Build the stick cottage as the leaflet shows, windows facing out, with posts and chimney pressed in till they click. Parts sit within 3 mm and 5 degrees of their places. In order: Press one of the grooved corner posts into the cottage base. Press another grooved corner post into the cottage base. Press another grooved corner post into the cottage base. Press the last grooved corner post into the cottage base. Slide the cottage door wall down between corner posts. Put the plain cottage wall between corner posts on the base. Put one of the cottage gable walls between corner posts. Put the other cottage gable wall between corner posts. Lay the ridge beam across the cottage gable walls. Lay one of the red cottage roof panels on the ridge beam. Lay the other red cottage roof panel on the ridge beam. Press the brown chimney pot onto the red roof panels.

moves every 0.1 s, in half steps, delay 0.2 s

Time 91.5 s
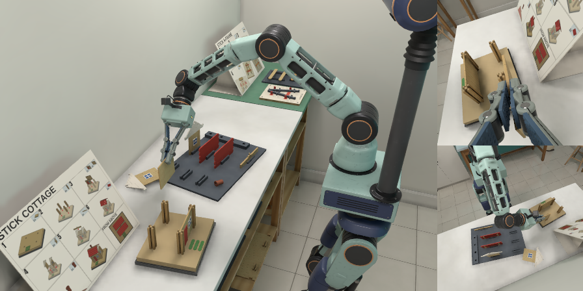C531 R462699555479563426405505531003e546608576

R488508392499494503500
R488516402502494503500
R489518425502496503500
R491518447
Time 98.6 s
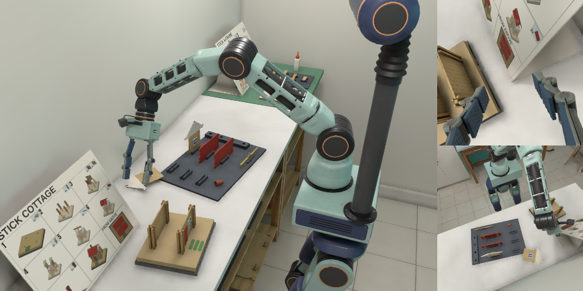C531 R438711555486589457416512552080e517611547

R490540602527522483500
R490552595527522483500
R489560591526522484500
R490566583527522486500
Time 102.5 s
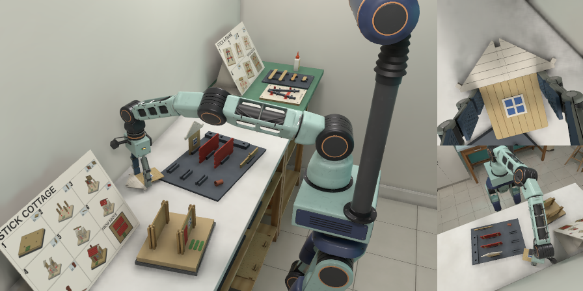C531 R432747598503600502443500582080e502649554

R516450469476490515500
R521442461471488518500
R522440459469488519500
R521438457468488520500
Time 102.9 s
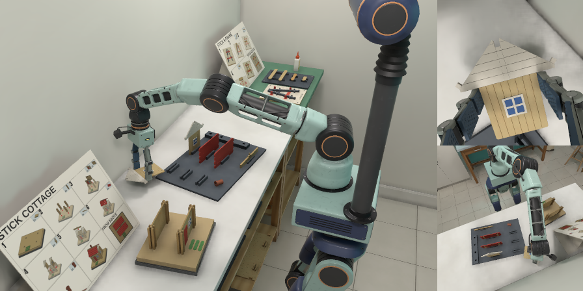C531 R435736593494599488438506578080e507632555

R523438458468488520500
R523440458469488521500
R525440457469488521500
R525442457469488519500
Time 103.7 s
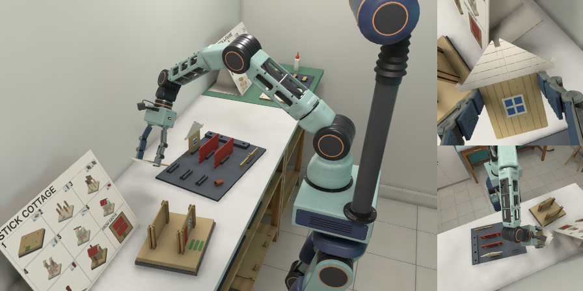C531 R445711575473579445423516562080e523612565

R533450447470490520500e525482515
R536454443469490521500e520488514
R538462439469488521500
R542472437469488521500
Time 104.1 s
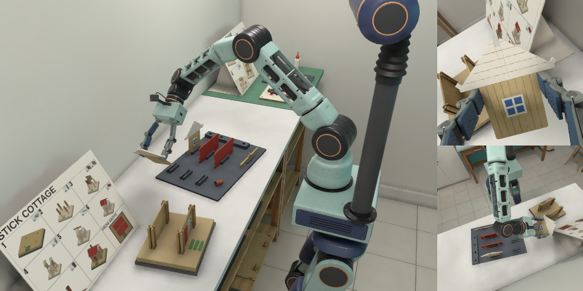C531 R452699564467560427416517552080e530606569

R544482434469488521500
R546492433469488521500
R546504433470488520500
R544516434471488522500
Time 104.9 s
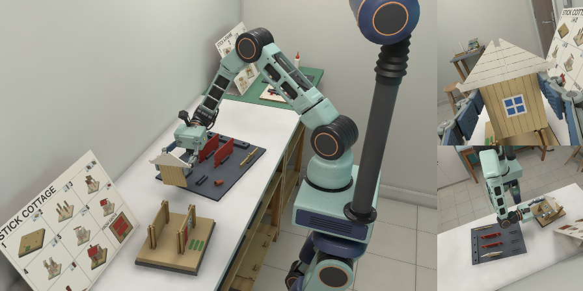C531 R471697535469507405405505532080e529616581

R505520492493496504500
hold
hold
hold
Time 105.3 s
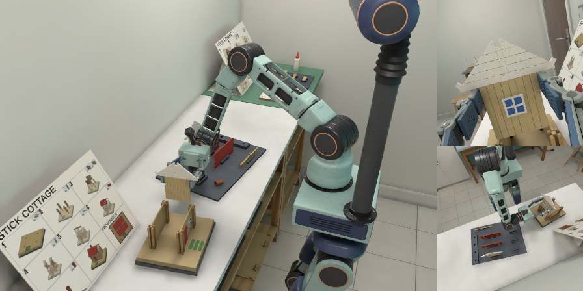C531 R474702532472496404404501528080e526625584

R498510501
R498518501
R497520499
R497516499
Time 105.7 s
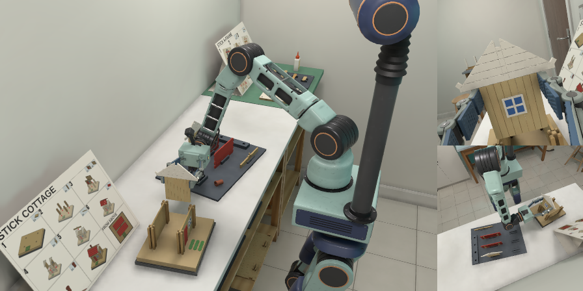C531 R474703532472496404404501528080e526625585

R500512500
R501514502
R500524500
R500534500
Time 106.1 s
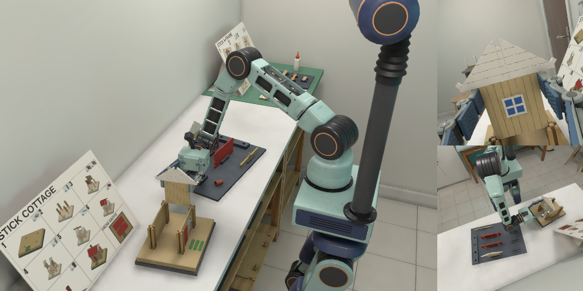C531 R473707532472496404404501528080e525628585

R500542500
R500544500
R500540500
R500534500503502501500
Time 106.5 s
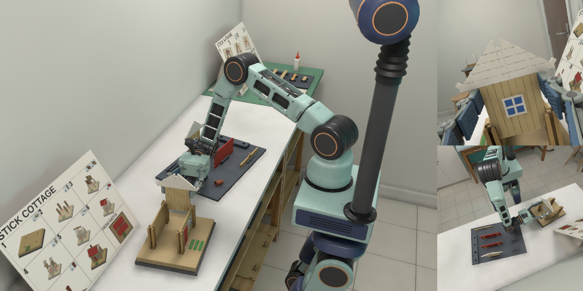C531 R474714532472496404404502528080e523634587

R500520500
R500506500
hold
hold
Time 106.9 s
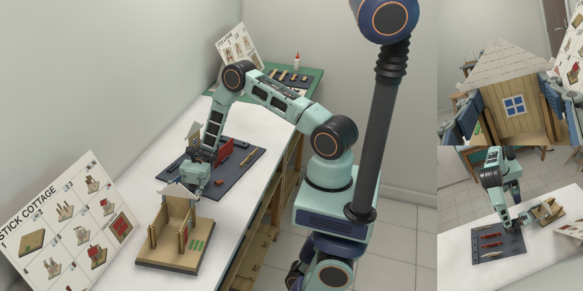C531 R474721532472497404404501528080e522640588

R500500500500498500510
R500500500500498500505
hold
hold
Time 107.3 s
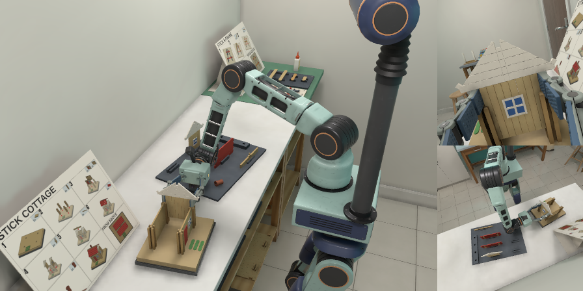C531 R474721532472497404404501528084e521640588

R498498497500500500504
R497498490
R495498484498500501516e491500489
R495498484
R497500488500500500522
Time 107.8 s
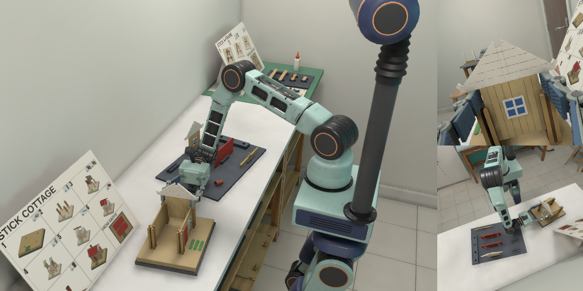C531 R473721531472497404404501528089e521640588

hold
hold
hold
R500502500502500499500
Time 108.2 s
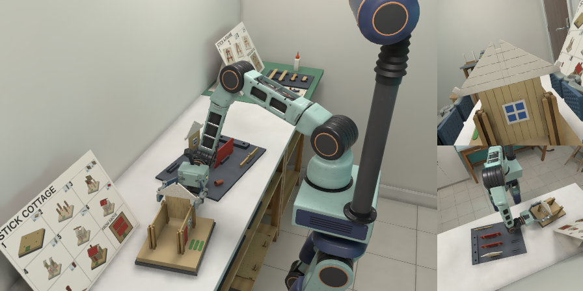C531 R473720528472496404404501528116e520640586

R500508500504500500500
R500514500506500499500
R500518500506500499500
R500518500506500499500
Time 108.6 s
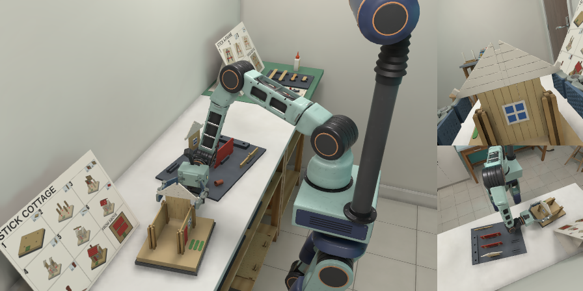C531 R473722528472498404404501528117e520639585

R500516500506500499500
R500516500508500498500
R500516500508500498500
R500510500
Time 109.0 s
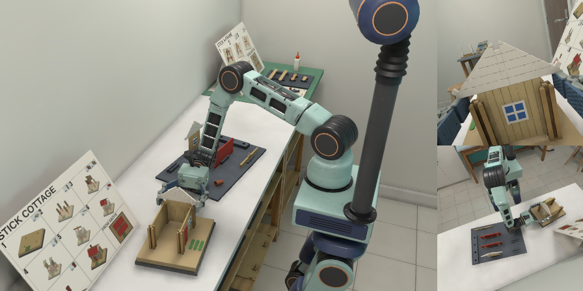C531 R473725528472502404404500528117e519640585

R500504500
R500502500
hold
hold
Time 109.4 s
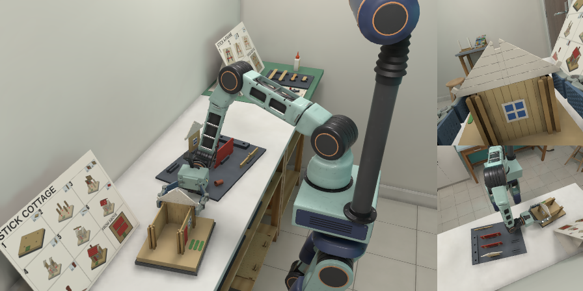C531 R473727528472506404404500528117e519639584

R505498520
R511498538
R513498537502494503500
R513500525505486509500
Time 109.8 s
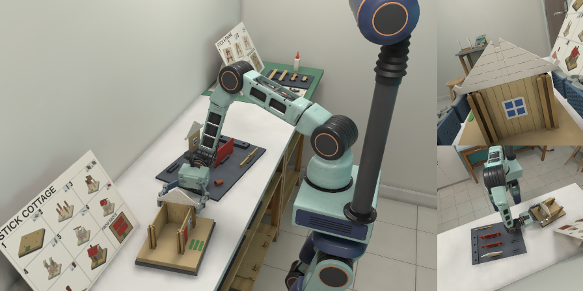C531 R473727531472506404404500528117e519640585

R516500523508478514500
R523500526509474518496
R526498527509470518500
R527498528511468519490
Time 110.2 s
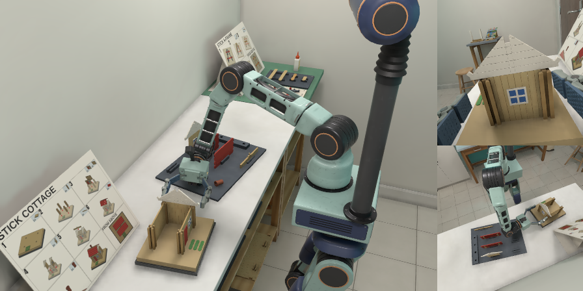C531 R477727538486509401401490513114e520641587

R527498528511468519500
R528498527511468519490
R528496527511468519500
R528494530511466519490
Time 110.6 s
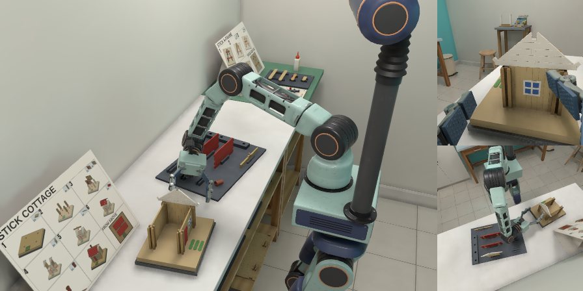C531 R483726544505515401403477491103e519642586

R529494532511466519500
R529494532513468518490
R528492530513468518500
R527490533513466518490
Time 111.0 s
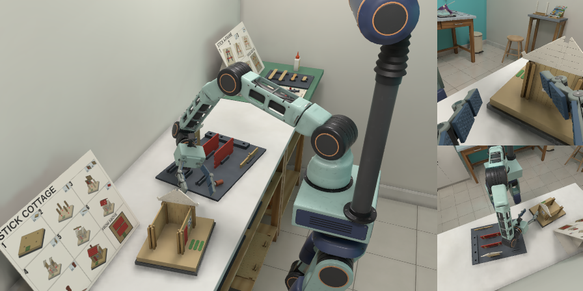C531 R489725551526526407413465466087e518640584

R526488536512466516500
R526488536512466516489
R523486538512466516500
R521486539514468515488
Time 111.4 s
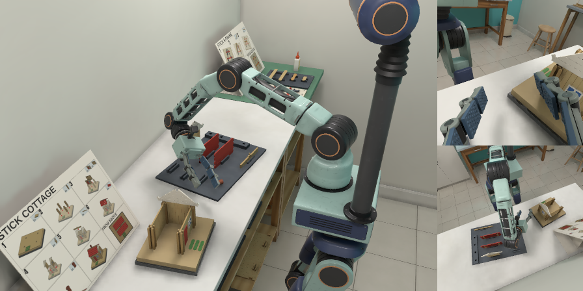C531 R495723558543539419429459443072e517635580

R518484541514466515500
R514482543514466515488
R508482544514466515500e500468472
R507482547514466515488e501468471
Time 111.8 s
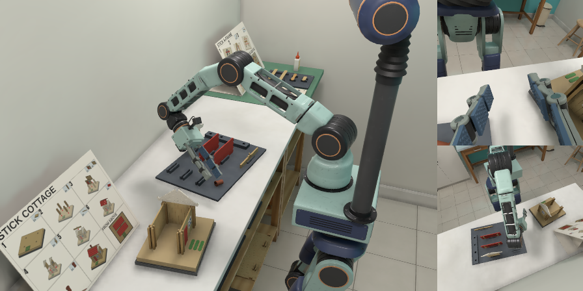C531 R499719567556552436452458423054e518629576

R503482547514464515500
R500482549514466515489
R495482550513466513500
R493484554513466513492
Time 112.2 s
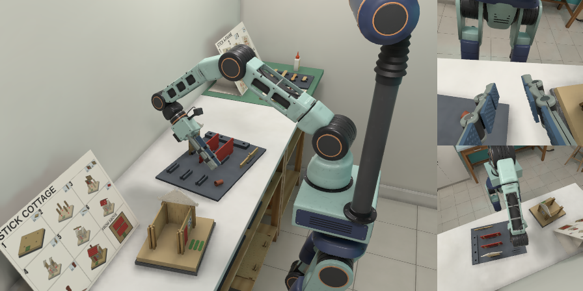C531 R500716577563565457478461410036e519622571

R489484556513464513500
R487484555513464513500
R484486554513464513500
R480488556514466512500
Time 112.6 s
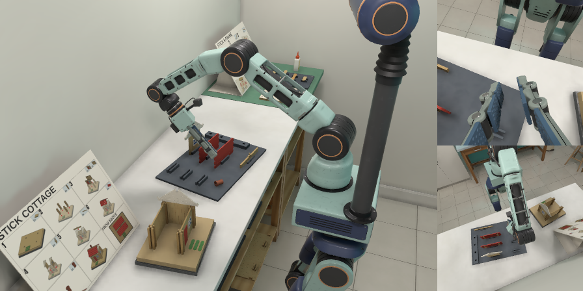C531 R498712589564574479506469405025e520617567

R480488559514464512500
R476488561513464513500
R473488563512464512500
R472490566512464512500
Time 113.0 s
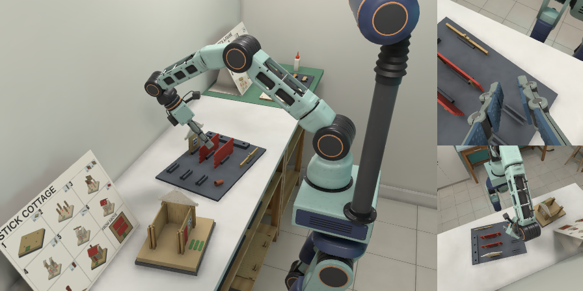C531 R493709601558581503533479408025e522612564

R470492567512462512500
R472492569509462511500
R467494574508462509500
R465496577508462509500
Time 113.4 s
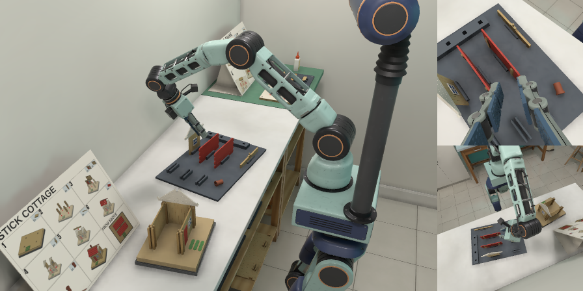C531 R487707616548585523558489420025e524609563

R463500578508462509500
R465500577505464509500
R472504566503470505500
R482508551502480503500
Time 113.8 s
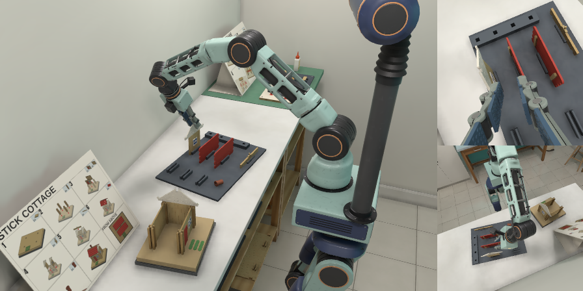C531 R479707632533586538579497439025e525609566

R489508525501490502500
R495502508501496502500
hold
R502500499
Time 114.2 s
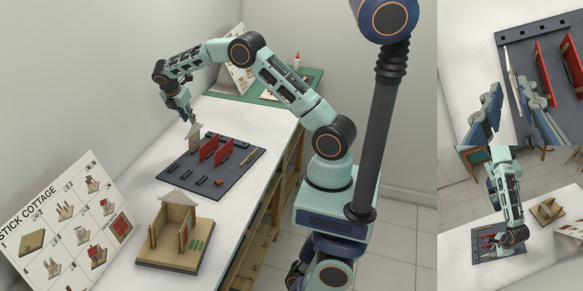C531 R475708641526587543586499449025e525611570

R503502501
R508514509500502500500
R515526517
R516532518500502500500
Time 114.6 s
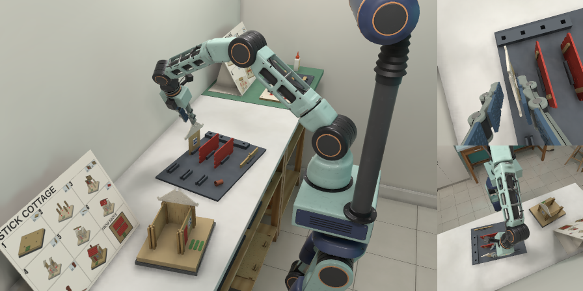C531 R476709641526586543586499449025e526611570

R512532516
R508530514
R508526514
R507516508
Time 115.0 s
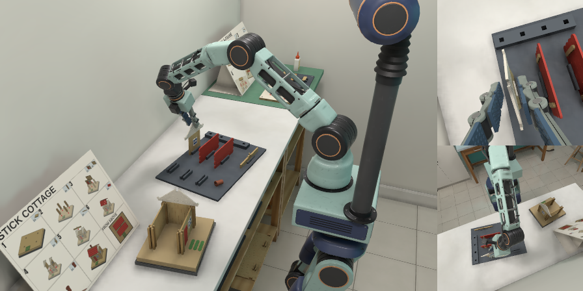C531 R478716645527586543586499448025e525614572

hold
hold
R500498500501500502475
hold
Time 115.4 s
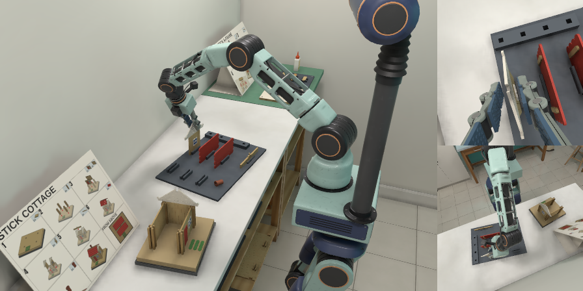C531 R479718646527586543586499448025e525615573

hold
hold
hold
hold
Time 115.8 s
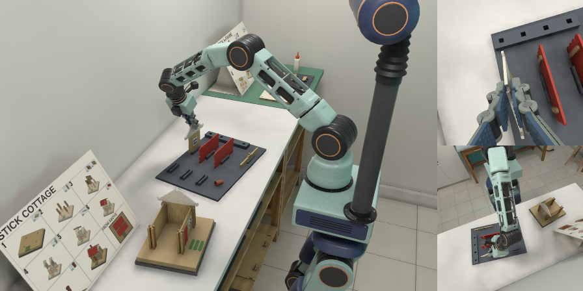C531 R479718646526586543586500448004e525614573

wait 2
R499484498
R498468497500502500500
R492462479501506502500
R487464459502508503500
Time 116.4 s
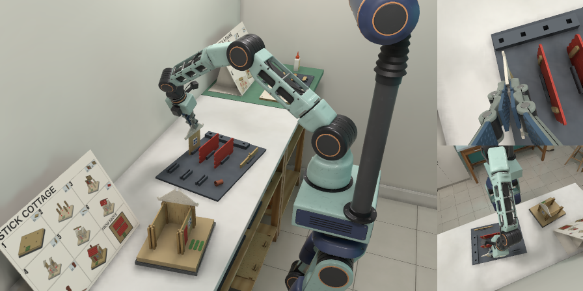C531 R479717646526586543586500448003e525614573

R481462434506514506500
R478454417507518508500
R481452406504520507500
R483452403504520507500
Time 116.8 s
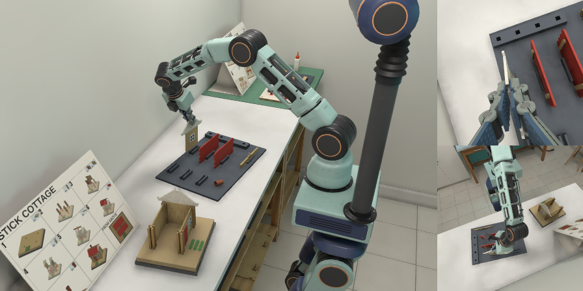C531 R477709638526586543582504443003e526609567

R489452404503520505500
R492452402501522506500
R495452403501524506500
R497452403500522504500
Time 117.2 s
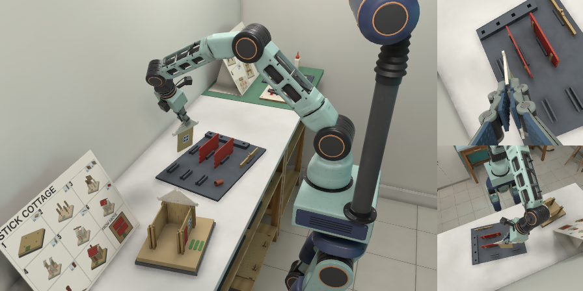C531 R473698617527586543573511432003e528601555

R499454402498522504500
R501454401498524504500
R503456400498524504500
R504458399498524504500
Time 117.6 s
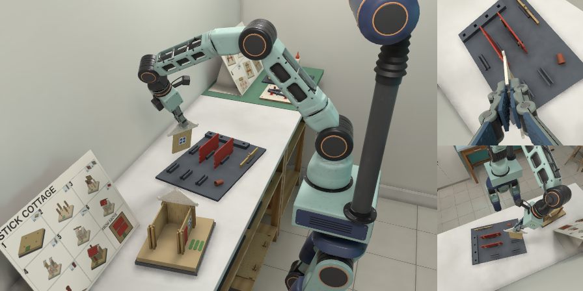C531 R473686593531587538558515420003e532594544

R504462399497524502500
R503462397497524502500
R502468396496524500500
R503470393495524499500
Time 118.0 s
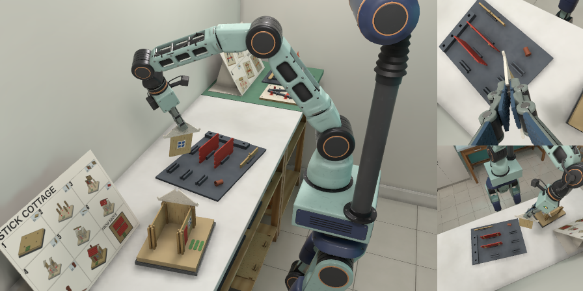C531 R474678574534588533544516412003e535592539

R499476395495526499500
R498482393493526500500
R495490391492526498500
R490496391493526497500
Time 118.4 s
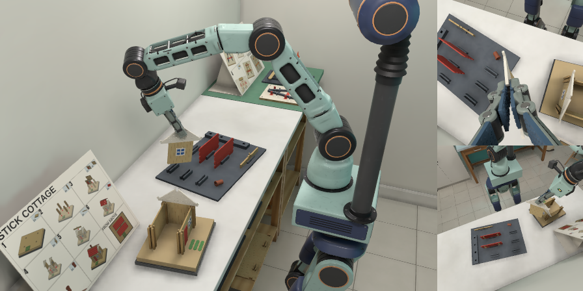C531 R475671551538589524528514405003e535591533

R484506393493528497500
R479516396491528496500
R474528399491528496500
R469540402491528496500
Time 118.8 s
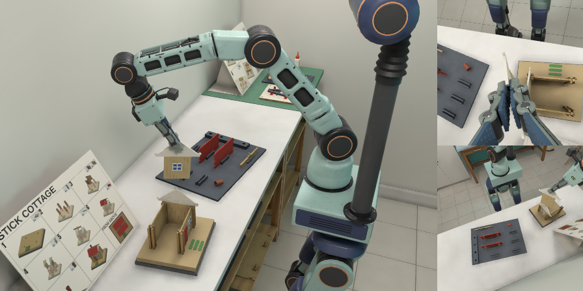C531 R474670528543589512509509401003e530595528

R467552415491528494500
R466562429490526495500
R475560455491522496500
R487548478493516497500
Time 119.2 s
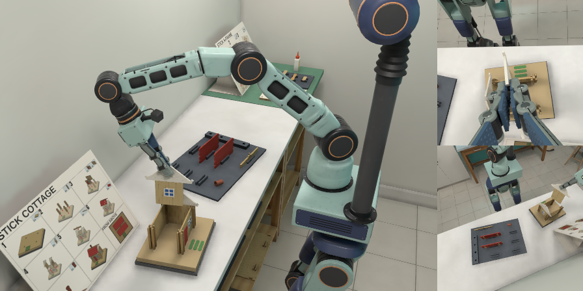C531 R468678507548588498488504401003e521605523

R494528494497510499500
hold
R501502502
hold
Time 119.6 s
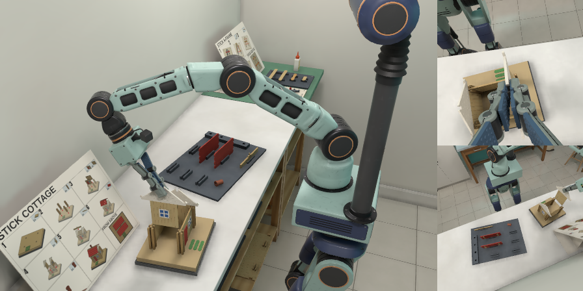C531 R465688500550586488476501403003e515612523

hold
R497510499
R497518499499498498500
R498520501
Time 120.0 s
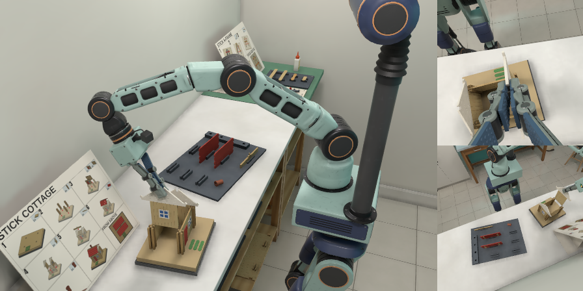C531 R465688500550586488476501403003e516612523

R498518501500500500500
R500524500
R500534500
R500544500
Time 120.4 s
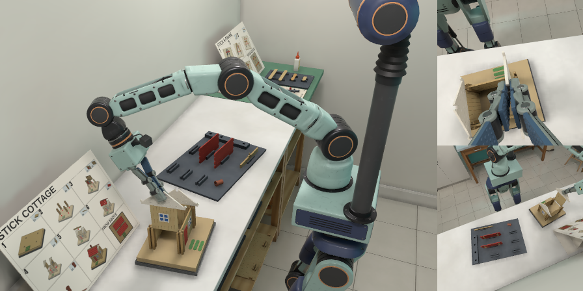C531 R465692500551586488477501403003e514614523

R500552500
R500554500
R500554500
R500548500
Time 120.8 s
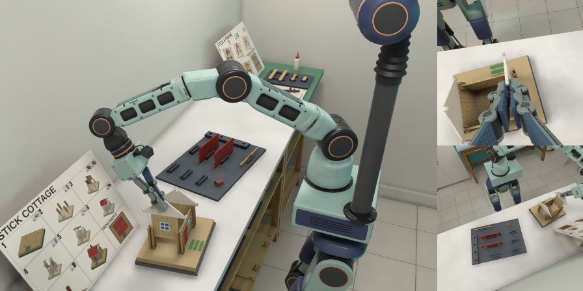C531 R465701500550586488477501403003e513616522

R500538500
R500520500
R500506500
hold
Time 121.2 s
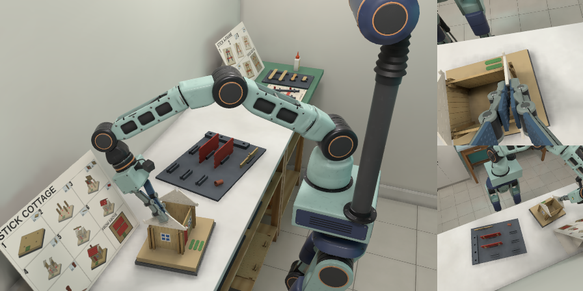C531 R465712500550586488476501403003e510620522

hold
R500502500500500500512
hold
hold
hold
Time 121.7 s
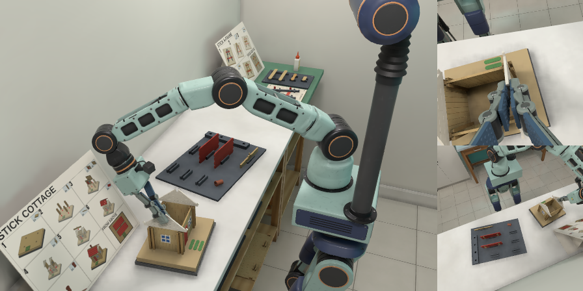C531 R465712500550586488476501403004e510620522

R500498500
hold
hold
hold
R488478503
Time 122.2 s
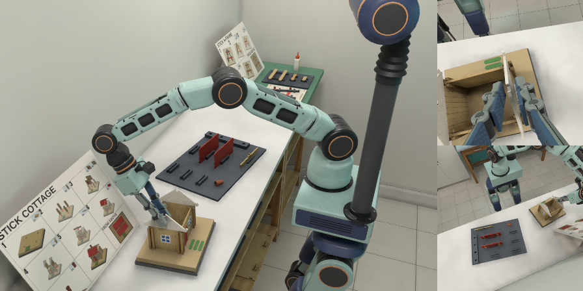C531 R465713500550586488476501403018e510620522

R476460507
R478456513
R491464520502496499500
R507464542502492499500
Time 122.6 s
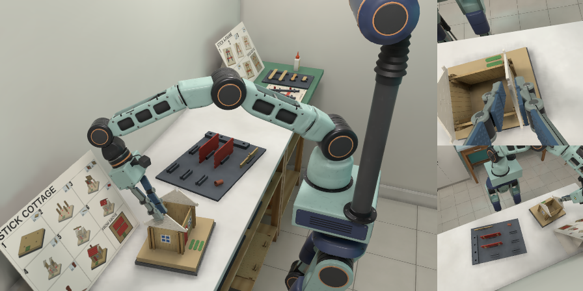C531 R462707501550586488477501403018e510621522

R522466566501488497503
R534470587502486496503
R543478593504484495500
R549490596503482493500
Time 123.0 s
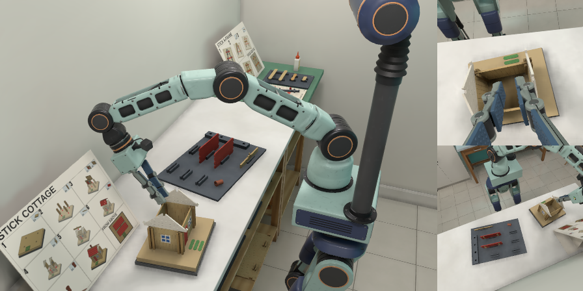C531 R465699515552585493485502401021e513615527

R553500599501480495500
R556512597503478493500
R557520594504476495503
R558526591504476495500
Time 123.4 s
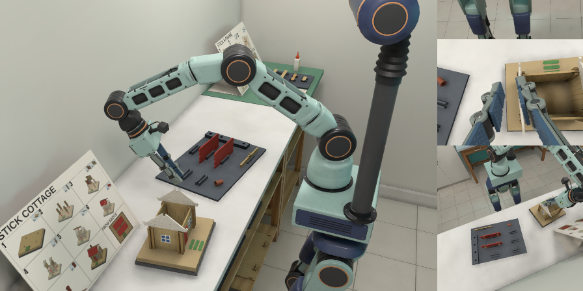C531 R474698534555584501497503400021e517609532

R558530589502476496500
R560536588502474496500
R559538586503474493500
R558538584504474495500
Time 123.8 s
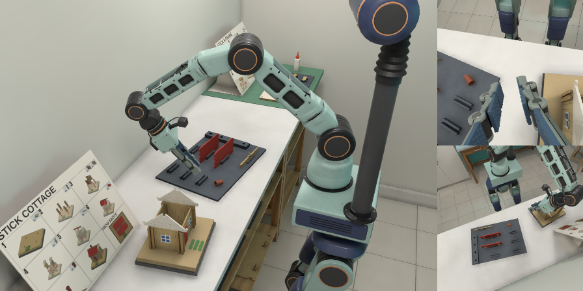C531 R489705556556581513517504402024e524602539

R559540586502472496500
R559538586502472496500
R559540586502470496500e508492509
R558540584501470495500
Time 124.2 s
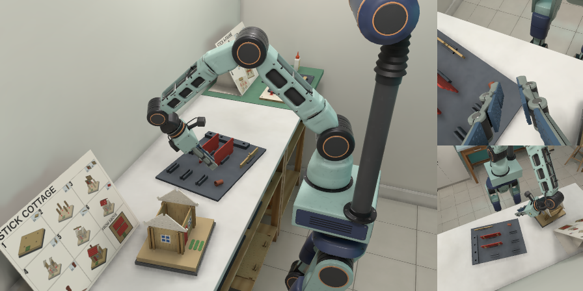C531 R500713572556579524534505406024e526600542

R558536584502470496500
R559536586502468496500
R558534589502466496500
R556532588502466496500
